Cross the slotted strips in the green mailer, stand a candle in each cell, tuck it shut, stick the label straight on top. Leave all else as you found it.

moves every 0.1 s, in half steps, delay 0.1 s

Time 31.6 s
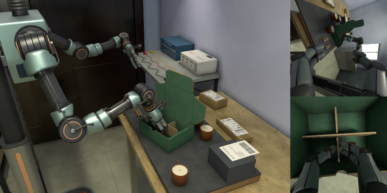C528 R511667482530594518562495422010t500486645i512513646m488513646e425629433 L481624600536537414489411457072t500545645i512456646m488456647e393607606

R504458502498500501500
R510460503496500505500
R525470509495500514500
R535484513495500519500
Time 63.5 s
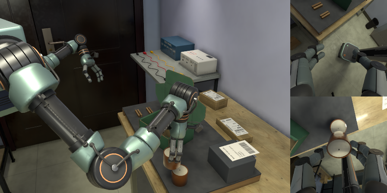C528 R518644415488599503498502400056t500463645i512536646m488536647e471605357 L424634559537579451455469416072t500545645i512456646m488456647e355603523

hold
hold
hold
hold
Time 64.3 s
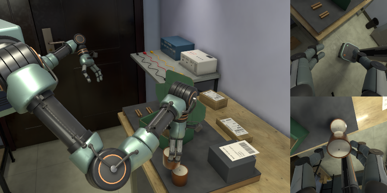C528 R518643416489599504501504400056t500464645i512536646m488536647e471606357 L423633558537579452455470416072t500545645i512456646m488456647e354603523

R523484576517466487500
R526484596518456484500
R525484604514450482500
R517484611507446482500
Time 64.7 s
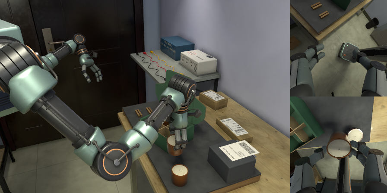C528 R523641432496599514527514405056t500464645i512536646m488536647e471609369 L423633558537579452455470416072t500545645i512456646m488456647e354603523

R509486609501444484500
R495490608496442488500
R482494605493442491500
R471498603488444494500
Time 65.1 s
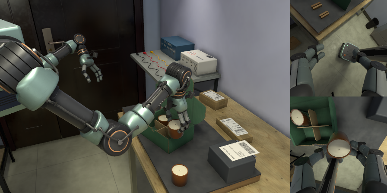C528 R524639455500599513563510423056t500464645i512536646m488536647e469610395 L423633558537579452455470416072t500545645i512456646m488456647e354603523

R462500598485450497500
R452504595483452498500
R443508590483454501500
R438510580482460503500
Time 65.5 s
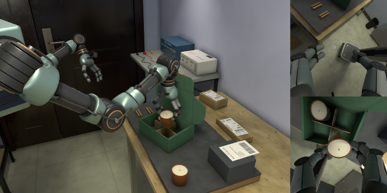C528 R514641477498600500588501453056t500464645i512536646m488536647e460603423 L422634558537579452455470416072t500545645i512456646m488456647e354603523

R437510572482466503500
R448510553487474503500
R464506533492482503500
R483502513497492502500
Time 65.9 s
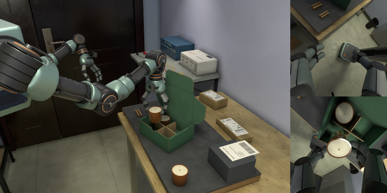C528 R504643489497599489596500471056t500463645i512536646m488536647e455597434 L422634558537579452455470416072t500545645i512456646m488456647e354603523

hold
R499498496500500500500
hold
hold
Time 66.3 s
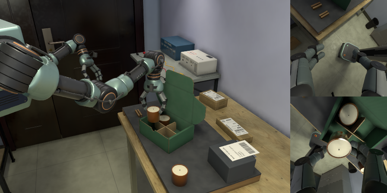C528 R503643490497599488596500472056t500463645i512536646m488536647e455596435 L422633558537579452455470416072t500545645i512456646m488456647e354603523

R498502497
R498510497
R498522494
R498530494
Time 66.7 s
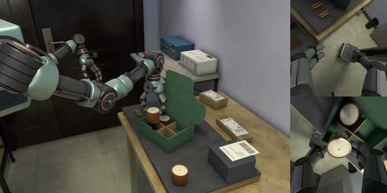C528 R503645490497599488596500472056t500463645i512536646m488536647e455597435 L422634558537579452455470416072t500545645i512456646m488456647e354603523

R498536494
R498540497
R498542497
R499542496
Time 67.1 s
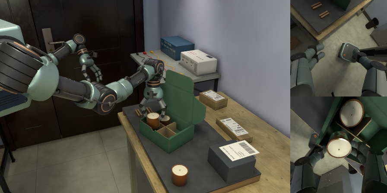C528 R503653490497599488596500472056t500463645i512536646m488536647e454598434 L422633558537579452455470416072t500545645i512456646m488456647e354603523

R499540496
R499532496
R499526496
R499518496
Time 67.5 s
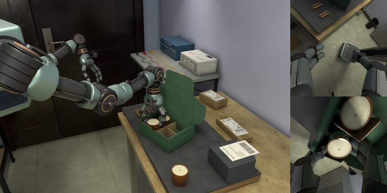C528 R503662490497599488596500472056t500463645i512536646m488536647e455598434 L422633558537579452455470416072t500545645i512456646m488456647e354603523

R499510498
R498504497t500508499i500494500m500493499
Rt500503500i500498500m500498500
R499498496t500499500i500501500m500501500
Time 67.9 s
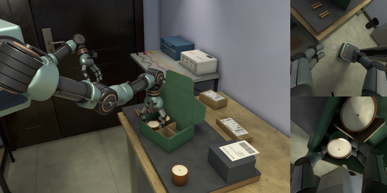C528 R503664490497599488596500472056t500463645i512536647m488536647e455598434 L422634558537579452455470416072t500545645i512456646m488456647e354603523

Rt500498500i500502500m500502500
Rm500502500
hold
hold
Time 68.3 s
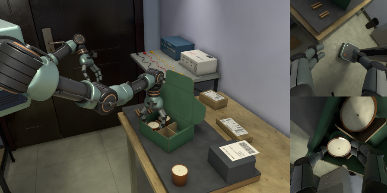C528 R503664490497599488596500472060t500461645i512538647m488538647e455597434 L422633558537579452455470416072t500545645i512456646m488456647e354603523

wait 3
R498498494
hold
hold
R499498496
hold
hold
R499494496
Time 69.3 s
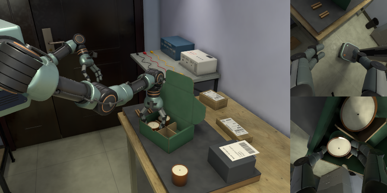C528 R503664489497599488596500472060t500461645i512538647m488539647e455598434 L422633558537579452455470416072t500545645i512456646m488456647e354603523

R499488496
R499476496
R499464496 L496500498
R503454488502494499500t500499500 L489512506502506499500
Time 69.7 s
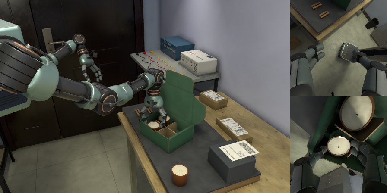C528 R503662489497599488596500472060t500461645i512538647m488539647e455598433 L422633558537579452455470416072t500545645i512456646m488456647e354603523

R508452474502486499500t500496500i500504500m500504500 L479526516503514498500
R521460448504472495500t500493500i500507500m500506500 L468544527508522497500
R535470427507456492500t500494500i500506500 L460556536511526494500
R541482405507444489500 L454558535511524494500
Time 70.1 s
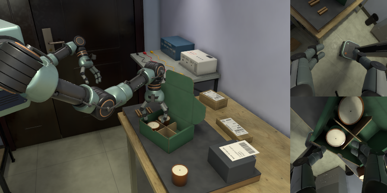C528 R506653483501600491599498486068t500457645i512542647m488542647e453605427 L417641563533580450445473421072t500545645i512456646m488456647e354600525

R540484398504438489500 L458550530512522493500
R531488393503436488500 L462540522514518495500
R526488394501434489500 L467532516514514495500
R518492393500432490500 L473526511514512495500
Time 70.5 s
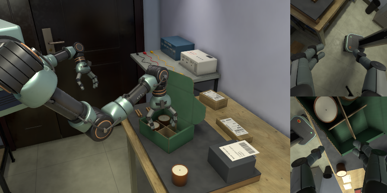C528 R514650465511599497597490524073t500455645i512544647m488544647e452614414 L410650569530582451434481427072t500545645i512456646m488456647e353599527

R515496392498430491500 L478524507515512496500
R511504393495430494500 L479518509518516497500
R509508394492434493500 L474514512518522497500
R513516399489438499500 L466510518518526497500
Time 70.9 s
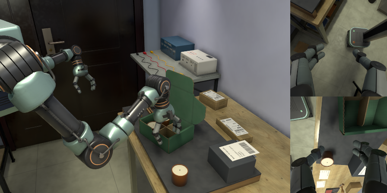C528 R518650441518598503569485571073t500454645i512544647m488544647e455620383 L404656572528586458425492434072t500545645i512456646m488456647e349601526

R520522401487442503500 L457506523518528497500
R528524412485448507500 L457500520514522499500
R528522422486454508500 L468496514510514500500
R525516440488466507500 L482496506
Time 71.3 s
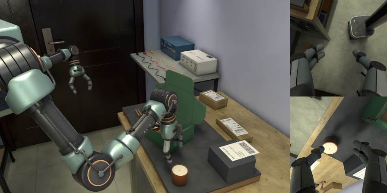C528 R522654424516599501540492591073t500454645i512544647m488544647e460617367 L397657576523590463416499446072t500545645i512456646m488456647e347600527

R517510459492478506500
R507504479495490504500
hold
hold
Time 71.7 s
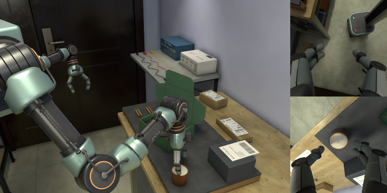C528 R526657415511599498523500597073t500454645i512544647m488544647e464613361 L395657577522591464414500448072t500545645i512456646m488456647e345600527

hold
hold
hold
R498498501 L498498497
hold
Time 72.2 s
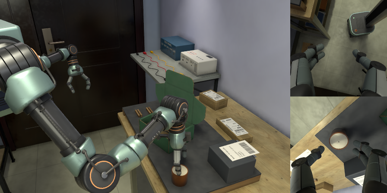C528 R525657415512599497523500597073t500454645i512544647m488544647e463613361 L395657577522591464414500448072t500545645i512456646m488456647e345600527

hold
hold
R498506497t500502500i500499500m500499500
R499516498t500506500i500496500m500496500
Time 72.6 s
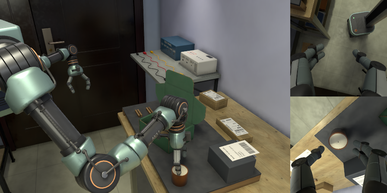C528 R525657416512599497523500597072t500455645i512544647m488544647e463613362 L395657577522591464414500448072t500545645i512456646m488456647e345601527

R497528500t500505500i500495500m500495500
R498532501t500504500i500495500m500495500
R497532500499500498500t500503500i500497500m500497500
R497526500t500501500
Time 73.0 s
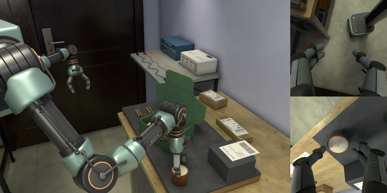C528 R525663416511599497523500597063t500459645i512540647m488540647e462615363 L395657577522591464414500448072t500545645i512456646m488456647e345601527

R497520500
R499512498
hold
hold
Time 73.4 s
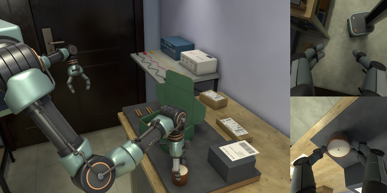C528 R525666416512599497523500597062t500460645i512539647m488539647e460616364 L395657577522591464414500448072t500545645i512456646m488456647e345600527

Rt500504500i500496500m500496500
Rt500505500i500495500m500495500
Ri500495500m500495500
Rt500501500i500499500m500499500
Rt500504499i500497499m500497499
Rt500509499i500494499m500494499
Rt500511498i500492499m500492499
hold
Rt500511498i500491499m500491499
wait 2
R499494498
R500486503
R502470516
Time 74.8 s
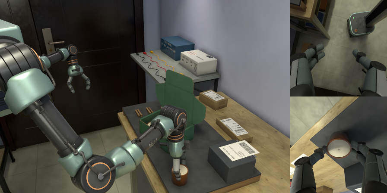C528 R525666416512599497523500597056t500463645i512536647m488536647e460616364 L395657577522591464414500448072t500545645i512456646m488456647e345601527

R504454532
R510440555500492500500
R515434575500480500500
R516434586500466500500
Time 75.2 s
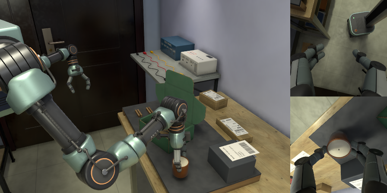C528 R527657424512599497520500598056t500463645i512536647m488536647e463616375 L395657577522591464414500448072t500545645i512456646m488456647e345601527

R514434593500458500500
R506436596500462500500
R496442596500470500500
R483456599502482499500
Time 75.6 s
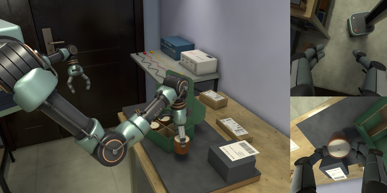C528 R530646441512599500496500600056t500463645i512536647m488536647e466613391 L395657577522591464414500448072t500545645i512456646m488456647e345601527

R469474597502490499500 L498498497
R455494595
R449510585500496500500
R453516564
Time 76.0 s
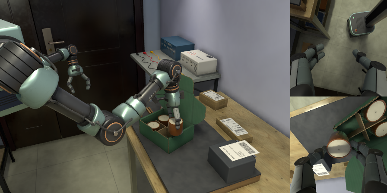C528 R524640461512599501487500599056t500463645i512536647m488536647e462610410 L395657577522591464414500448072t500545645i512456646m488456647e345601527

R468514540502498499500
R484508515
R494502502
hold
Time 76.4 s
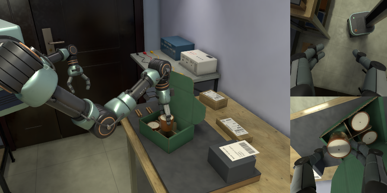C528 R517644472513599502485500599056t500463645i512536647m488536647e455611417 L395658577522591464414500448072t500545645i512456646m488456647e345601527

hold
hold
hold
hold
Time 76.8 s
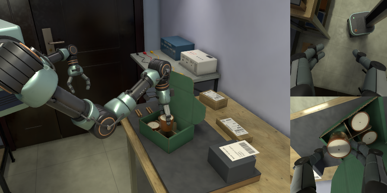C528 R517644472512599502485500599056t500463645i512536647m488536647e455611417 L395657577522591464414500448072t500545645i512456646m488456647e345601527

R501498494
hold
hold
hold
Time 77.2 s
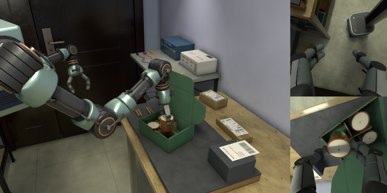C528 R517644471513599502485500599056t500463645i512536647m488536647e456611417 L395657577522591464414500448072t500545645i512456646m488456647e345601527

R499502498
R499508496500502500500
R501520494500506500500
R502530493500508500500
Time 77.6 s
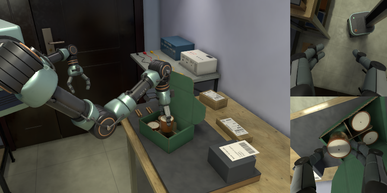C528 R517645471512599502486500599056t500463645i512536647m488536647e455611417 L395657577522591464414500448072t500545645i512456646m488456647e345601527

R502536493500506500500
R499540493500504500500
R499542496
R498544497500502500500
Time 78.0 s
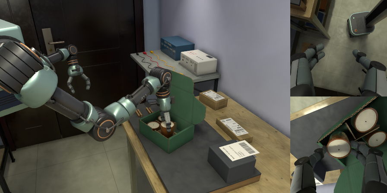C528 R518654470512599501490500600056t500463645i512536647m488536647e455612416 L395657577522591464414500448072t500545645i512456646m488456647e345601527

R500536497
R498532497
R499526496
R498520497
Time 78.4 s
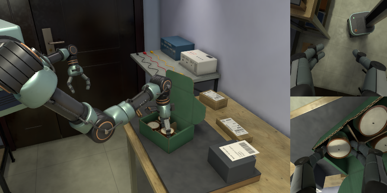C528 R518662470512599501491500600056t500463645i512536647m488536647e454613415 L395657577522591464414500448072t500545645i512456646m488456647e345601527

R500512497
R499506498t500508499i500494499m500494499
Rt500503500i500498500m500498500
R499498498t500499500i500501500m500501500
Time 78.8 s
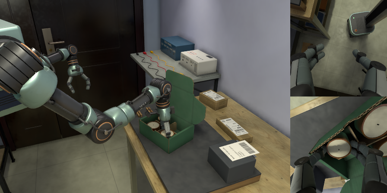C528 R518664470512599501491500600056t500463645i512536647m488536647e454613414 L395657577522591464414500448072t500545645i512456646m488456647e345601527

Rt500498500i500502500m500502500
Ri500502500m500502500
hold
hold
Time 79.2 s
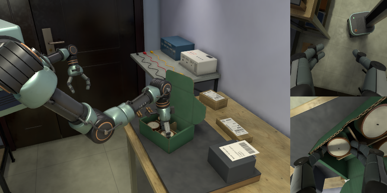C528 R518664471512599501491500600060t500461646i512538647m488538647e454613414 L395657577522591464414500448072t500545645i512456646m488456647e345601527

Rt500499500
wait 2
R499494496
R499488496
R499474496
R499462498t500504500i500496500m500496500 L499496496500502500500
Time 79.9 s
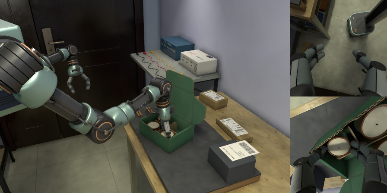C528 R518663470512599501491500600061t500460646i512538647m488539647e454613414 L395657577522591464414500448072t500545645i512456646m488456647e345601527

R499454498504504505500t500512500i500488500m500488500 L499496498
R498450501507510509500t500512500i500488500 L498494501
R499456506513518517500t500512500i500488500m500488500 L498492504500502497500
R499466511518526524500t500502500i500499500m500498500 L496490505500504497500
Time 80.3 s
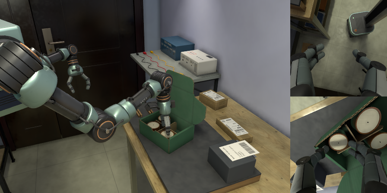C528 R518654471509600504496497600041t500470646i512528647m488529647e457611414 L395657577522591463414500449072t500545645i512456646m488456647e346600528

R499476511522532531500t500505499i500496499m500496499 L495490506500506497500
R499478511524536534500t500504500i500496500m500496500 L496488508502506499500
R497480510527536535500t500505500m500495500 L495488509502506499500
R497480512526536533500t500504500i500496500m500495500 L495488509500506497500
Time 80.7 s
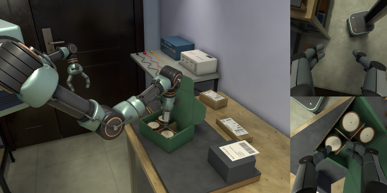C528 R517650474492598517517485597033t500475645i512525646m488525646e463608412 L394656579522590463412502452072t500545645i512456646m488456647e346598529

R494482512526536533500t500503499m500498499 L493488508500506497500
R495482514526536533500t500507498i500495499m500495499 L493490508500506497500
R494482512527536535500t500502500i500498500m500498500 L495488509502506499500
R494482512527536535500t500504499i500496499m500496499 L495488509502506499500
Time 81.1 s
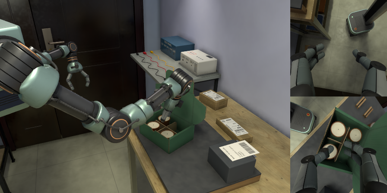C528 R516646478476590538546476586024t500480645i512521646m488521646e469607406 L393654582522590462410503456072t500545645i512456646m488456647e348595531

R494482512527536535500t500497501i500501500m500501500 L496488508500506497500
R494482512527536532500m500501501 L496488508500506497500
R494482512526534530500m500502501 L493488508500504497500
R494484512523532530500 L493490508502504499500
